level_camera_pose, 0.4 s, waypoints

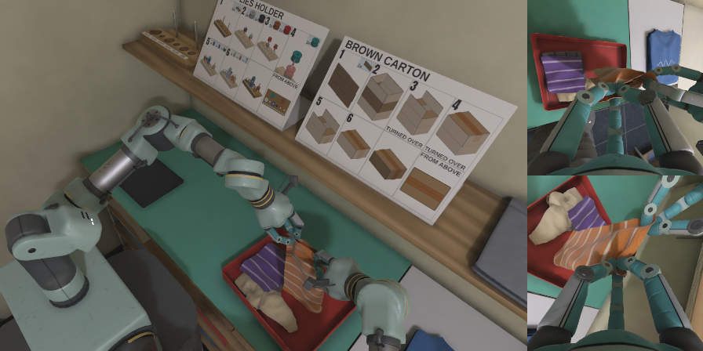R 185 743 431, -30 65 70, 47 -54 70, 1, tips 0 -5 148, 7 5 146, -7 9 148. L 120 719 497, 55 84 -5, 81 -54 -23, 0, tips 0 6 148, 5 -3 148, -9 -5 149. Base. Camera 1043, 4 71 70, 100 -6 0
R546686358470565570547446570001t500500500i500500500m500500500 L530680374555584495581446477000t500500500i500500500m500500500 B500500500

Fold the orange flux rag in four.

R538682350467563571554451569039t500530479i468481472m533476469 L522676367552585491582447478044t500470479i466520468m538522466
